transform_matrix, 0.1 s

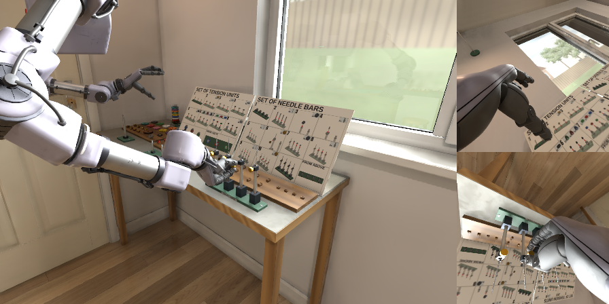R 337 -321 126, 96 28 -4, -15 36 -92, 8, tips 16 35 124, 21 58 125, 5 58 125, -12 43 56, -28 40 51. L 289 257 299, 92 -14 -37, -34 20 -92, 96, tips 15 12 123, 26 -105 124, 5 -106 125, -16 -106 122, -40 -102 103. Base. Camera -16 -919 434, 46 81 -35, 87 -49 1
right matrix: 0.243 -0.146 0.959 0.337 -0.890 0.360 0.280 -0.321 -0.387 -0.921 -0.042 0.126; gripper: 0.008; thumb: 0.016 0.035 0.124; index: 0.021 0.058 0.125; middle: 0.005 0.058 0.125; ring: -0.012 0.043 0.056; little: -0.028 0.040 0.051
left matrix: -0.207 -0.339 0.918 0.289 -0.969 0.202 -0.144 0.257 -0.137 -0.919 -0.370 0.299; gripper: 0.096; thumb: 0.015 0.012 0.123; index: 0.026 -0.105 0.124; middle: 0.005 -0.106 0.125; ring: -0.016 -0.106 0.122; little: -0.040 -0.102 0.103
base: 0.000 0.000 0.000

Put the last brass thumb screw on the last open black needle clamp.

right matrix: 0.256 -0.136 0.957 0.341 -0.905 0.315 0.287 -0.320 -0.341 -0.939 -0.043 0.127; gripper: 0.000; thumb: 0.016 0.039 0.123; index: 0.021 0.055 0.125; middle: 0.005 0.054 0.123; ring: -0.012 0.042 0.058; little: -0.028 0.039 0.052
left matrix: -0.208 -0.341 0.917 0.289 -0.969 0.202 -0.145 0.257 -0.135 -0.918 -0.372 0.299
